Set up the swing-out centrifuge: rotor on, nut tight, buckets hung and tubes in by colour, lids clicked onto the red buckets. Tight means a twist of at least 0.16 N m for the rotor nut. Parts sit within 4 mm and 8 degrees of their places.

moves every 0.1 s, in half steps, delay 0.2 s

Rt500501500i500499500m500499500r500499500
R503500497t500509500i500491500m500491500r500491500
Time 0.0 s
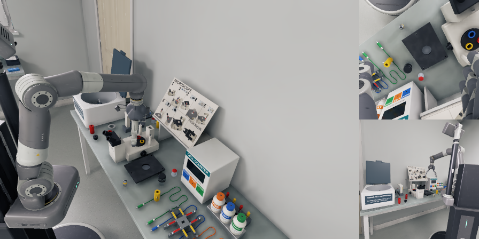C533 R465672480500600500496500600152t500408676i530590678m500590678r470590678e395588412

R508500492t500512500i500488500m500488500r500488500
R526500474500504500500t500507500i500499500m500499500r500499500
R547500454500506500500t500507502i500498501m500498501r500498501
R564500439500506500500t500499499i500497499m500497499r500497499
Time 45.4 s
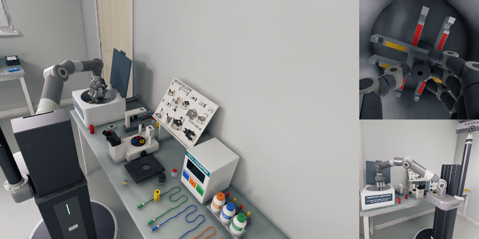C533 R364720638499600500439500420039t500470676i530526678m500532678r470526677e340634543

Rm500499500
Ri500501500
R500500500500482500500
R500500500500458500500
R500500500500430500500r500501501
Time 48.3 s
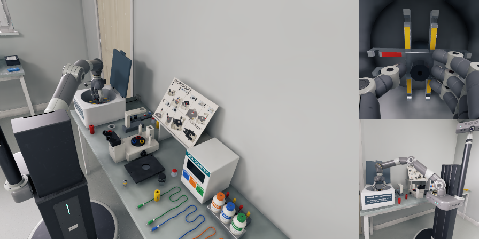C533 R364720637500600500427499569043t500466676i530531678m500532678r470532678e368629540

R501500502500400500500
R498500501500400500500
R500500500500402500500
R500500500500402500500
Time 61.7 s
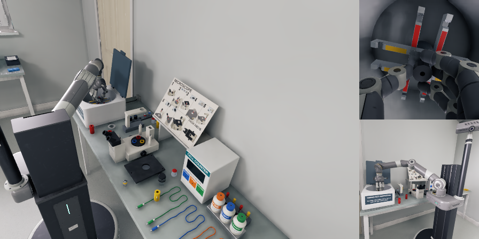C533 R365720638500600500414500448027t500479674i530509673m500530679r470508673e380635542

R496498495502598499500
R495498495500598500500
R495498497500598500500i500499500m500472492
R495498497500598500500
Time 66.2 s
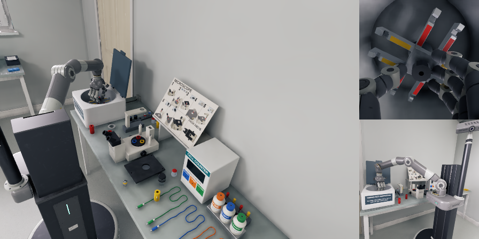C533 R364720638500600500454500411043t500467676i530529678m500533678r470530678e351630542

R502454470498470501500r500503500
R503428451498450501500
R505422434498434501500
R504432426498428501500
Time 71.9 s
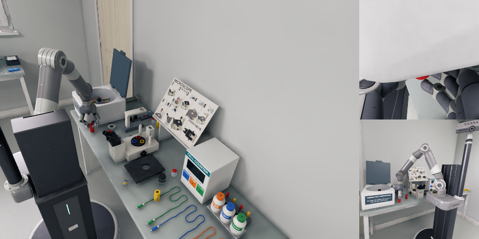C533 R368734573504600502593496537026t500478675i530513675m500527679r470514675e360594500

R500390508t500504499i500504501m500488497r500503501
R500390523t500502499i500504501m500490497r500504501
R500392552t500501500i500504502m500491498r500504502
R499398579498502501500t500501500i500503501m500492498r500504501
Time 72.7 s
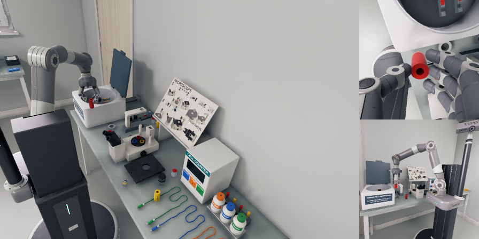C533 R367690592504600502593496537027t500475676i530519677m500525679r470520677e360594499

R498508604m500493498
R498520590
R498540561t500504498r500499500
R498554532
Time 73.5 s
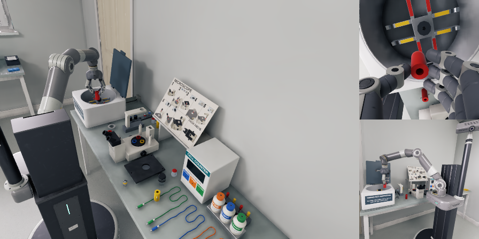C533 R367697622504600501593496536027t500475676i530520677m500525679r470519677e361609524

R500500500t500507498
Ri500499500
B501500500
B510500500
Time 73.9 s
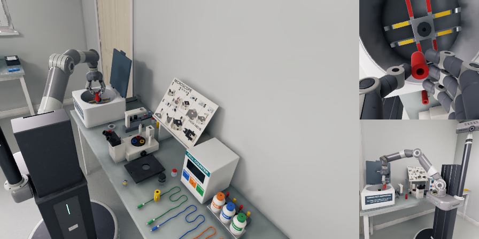C533 R367698621504600502593496536026t500476675i530518677m500525679r470518676e361609524

B525500500
Rt500506498m500491497 B539500500
B546500500
Rt500505498i500501500 B545500500
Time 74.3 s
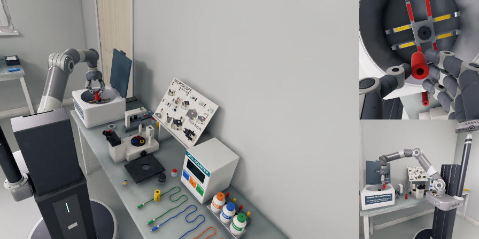C533 R363698627504600502593496536026t500476676i530518677m500525679r470518676e355609531

B536500499
B521500499
R503498497500502500500t500506498m500490497
Rt500508498i500499500
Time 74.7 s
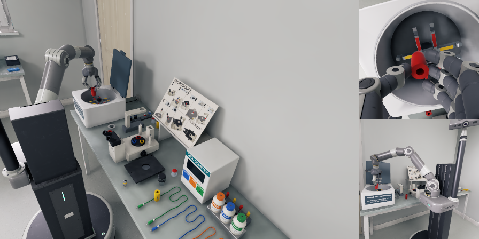C533 R351699642504600501593496536026t500475675i530518677m500525679r470518676e346609544

R501498498t500509498i500498500m500489497r500499500
hold
Rt500508498
Rt500505498i500501500m500491497
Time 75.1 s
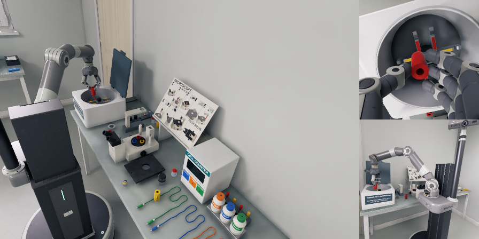C533 R352698642504600501594496535026t500476676i530517677m500525679r470517676e346609544

Rt500503499r500502501
Rt500502499i500503501m500492498
Rm500493498r500503501
hold
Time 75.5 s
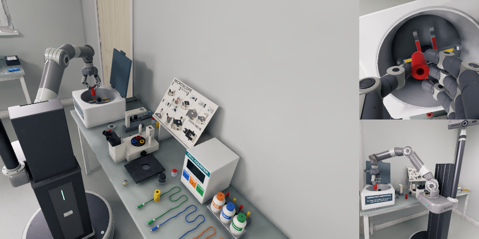C533 R352698642504600501594496535027t500475676i530518677m500525679r470518677e346609544

R499500504t500504499m500492498r500501500
R499500513t500505499i500499500r500499500
R498500532m500491498
R497502551
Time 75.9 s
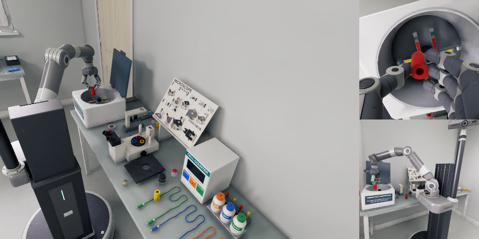C533 R352698644504600501594496535027t500475676i530519678m500525679r470519677e346610545

R498514552m500492498
R498532536t500504499i500501500m500493498
R499536519502500499500t500503499r500501500
R500528506i500502500m500494498
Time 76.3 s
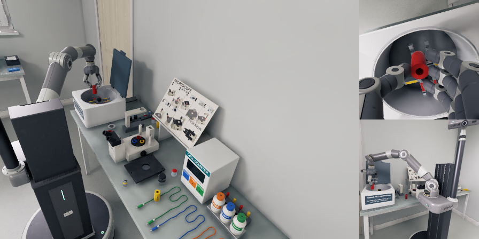C533 R351703653504600501594496535027t500474676i530519678m500524679r470519677e346619554

R498516501t500502499m500495498r500502500
Rt500503499
R499502498t500505499i500499500m500493498r500500501
Rt500507498i500498500m500492498r500498500
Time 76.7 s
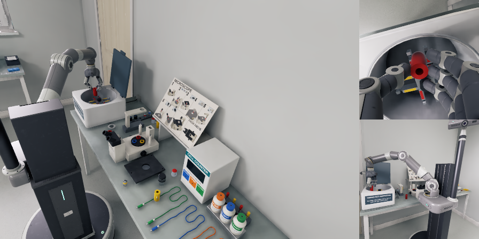C533 R351706653504600502594496535027t500474676i530520678m500524679r470520677e345620555

Rt500509497i500497499r500497499
R502500501t500508497i500498499r500498499
R504504501t500506499
R504512499501500502500t500504499i500501500m500492498
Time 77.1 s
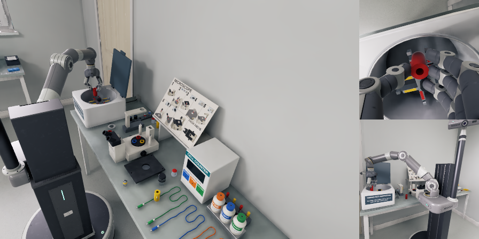C533 R351706653504600502594496535026t500476676i530518677m500525679r470518677e346620555

R502520499r500501501
R500526500t500504499
R498532501t500503499i500501501m500493498
R500534500i500501501r500501500
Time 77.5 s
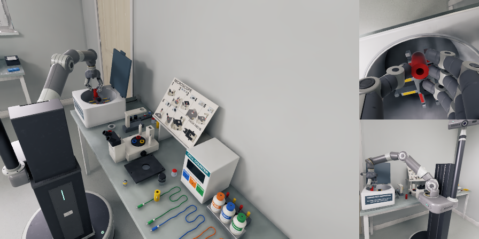C533 R352711653503600502594496535027t500475676i530518677m500525679r470519678e346621555

R500532500t500502499
R500530500i500501500m500494498
R499528498502500499500
R499522498t500504499m500493498
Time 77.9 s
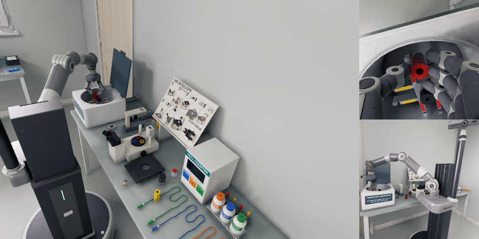C533 R352718654503600502594496535027t500474676i530520678m500525679r470520678e346623557

R500512500t500506499i500499500r500499500
Rt500507498i500498500m500492498
hold
Rt500506498m500493498
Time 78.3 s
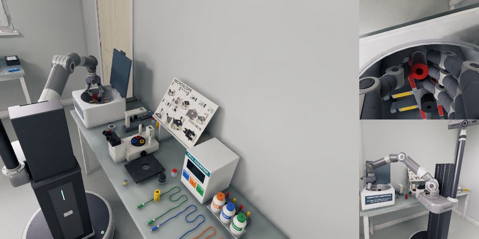C533 R352721653503600503594496535027t500475676i530519678m500525679r470519678e346623557

Rt500504499i500501500
Rt500503499m500493498r500501500
Rt500502500i500501500m500497499
Rt500501500i500499500m500499500r500499500
Rt500499500i500501500m500501500r500501500
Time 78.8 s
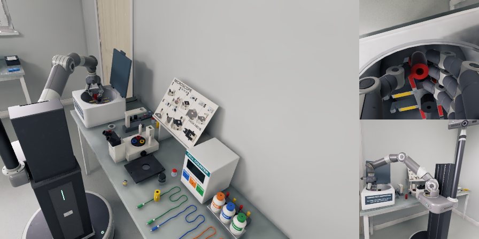C533 R352721653503600503594496535027t500475676i530519678m500525679r470520678e346623557

R500502500t500497500i500502500m500503500r500503500
Rt500496500i500504500m500504500r500505500
Rt500491500i500511500m500507499r500510500
Rt500490500m500505499r500509500
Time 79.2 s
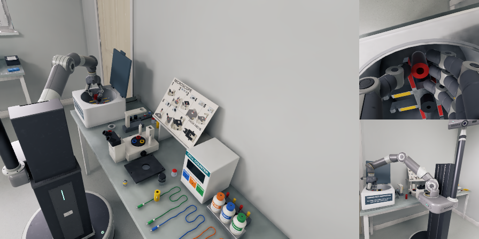C533 R352721653503600503594496535033t500473676i530522678m500529679r470523678e346623557

Rt500490500i500508500m500502499r500507500
Rt500497500
Rt500501500
R501494498
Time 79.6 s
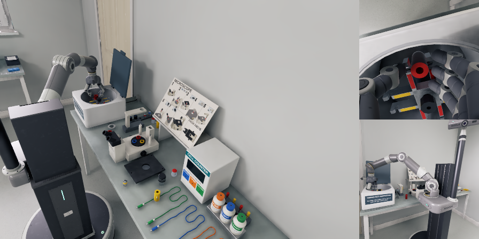C533 R352721653503600503594496535045t500464676i530531678m500532678r470531678e346623557

R501486496t500502500
R510464483500496500500t500499500i500502500m500501500r500502500
R522434461500488500500
R538414434500480500500
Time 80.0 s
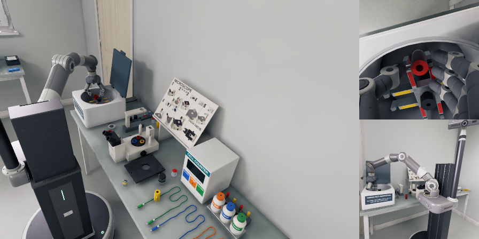C533 R353718652503600503593496536043t500466676i530532678m500532678r470531678e347621555

R549414414498476501500m500501500e526424416
R552434404498472501500e525432412
R554464402498470499500e520442414
R551486401498472499500
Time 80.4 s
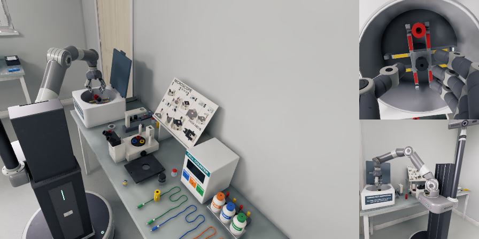C533 R364700632503600504584495554046t500464676i530533678m500533678r470533678e351605537

R554496402498472501500
R556500401498470501500
R554500402498472501500
R552500403498472499500
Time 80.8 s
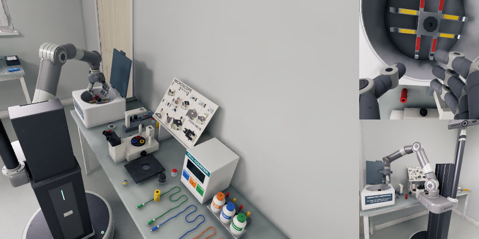C533 R375699613503600505572495570046t500464676i530533678m500533678r470533678e353595519

R554500404498472499500
R554506404498472499500
R554520402498472499500
R554542402498472501500
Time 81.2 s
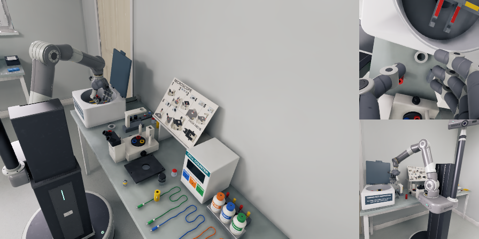C533 R386699592502600505555495583046t500464676i530533678m500533678r470533678e352589505

R556568403498470501500
R553588408498472499500
R547598414498476499500
R536594434500480500500
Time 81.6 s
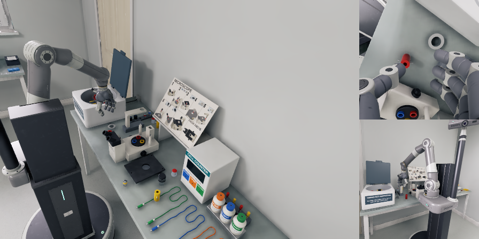C533 R398713571501600505535495593046t500464676i530533678m500533678r470533678e353588499

R522588459500488500500
R511568480e537514527
R503540495
R500516500499500498500
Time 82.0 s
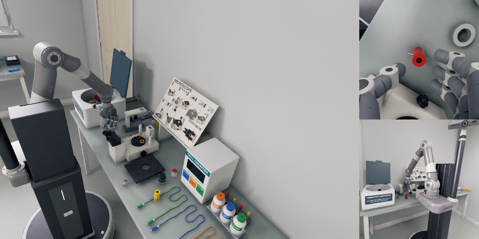C533 R404732560500600504526496597046t500464676i530533678m500533678r470533678e361591505

hold
hold
hold
R501506502500504500500
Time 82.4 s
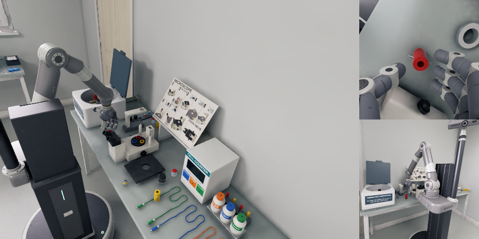C533 R404734560501600504526496597046t500464676i530533678m500533678r470533678e362592506

R501514504500508500500
R501524504
R501532502502502499500
R498528501
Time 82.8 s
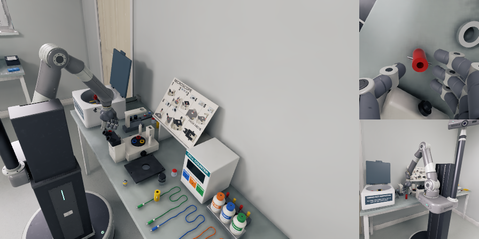C533 R404737561501600504529496596046t500464676i530533678m500533678r470533678e364593508

R500518500
R500508500500500500500
hold
hold
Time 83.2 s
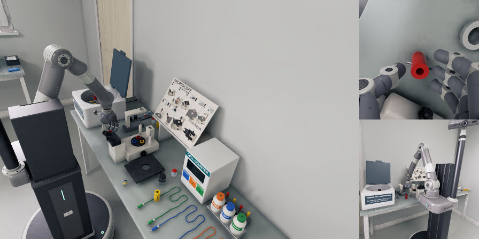C533 R404742561501600505529495595046t500464676i530533678m500533678r470533678e366594511

Rt500504500i500496500m500495500r500496500
Rt500512500i500489500m500488500r500489500
Rt500502500i500500501m500499500r500500501
Rt500505499i500498500m500498499r500498500
Rt500507498i500497499m500497499r500497499
